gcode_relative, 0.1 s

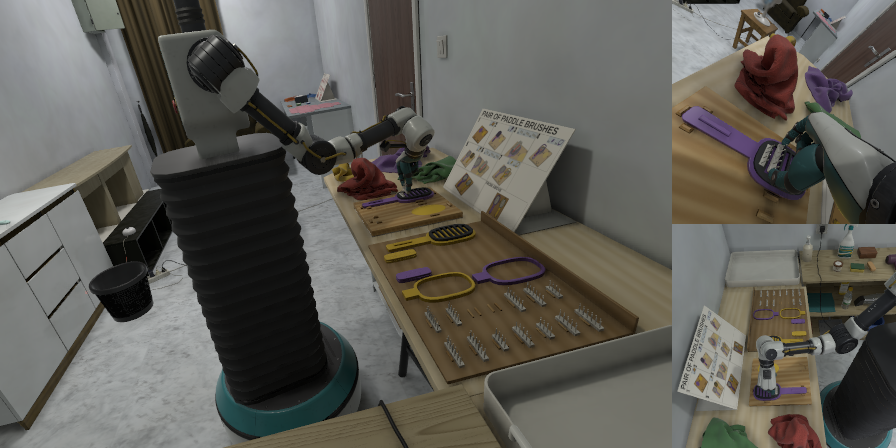R 535 -85 71, 0 0 -100, 20 98 0, 26, tips 16 18 124, 14 74 125, 7 45 62, -10 43 56, -22 41 51. Base. Camera -71 -1140 525, 28 86 -42, 92 -36 -14

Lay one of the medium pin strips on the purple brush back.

G91 G1 X0.4 Y0.3 Z-1.4 A0.0 B0.0 C0.0 S11.0
